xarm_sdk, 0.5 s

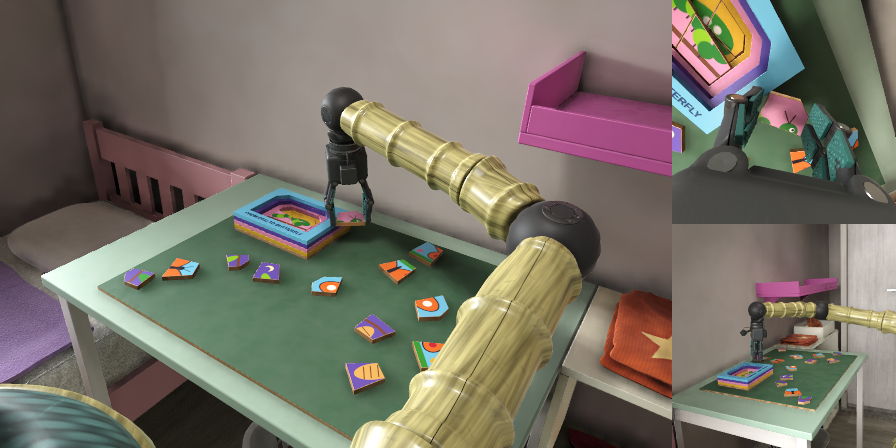R 893 -298 88, 7 -9 -99, 5 -99 9, 61. Camera -114 -228 619, 87 -4 -49, -3 -100 2
arm.set_servo_cartesian([893.0, -298.3, 88.1, 174.8, -3.8, 3.3])
arm.set_gripper_position(464)

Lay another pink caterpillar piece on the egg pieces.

arm.set_servo_cartesian([956.6, -211.8, 83.3, 178.2, -9.0, -36.2])
arm.set_gripper_position(436)
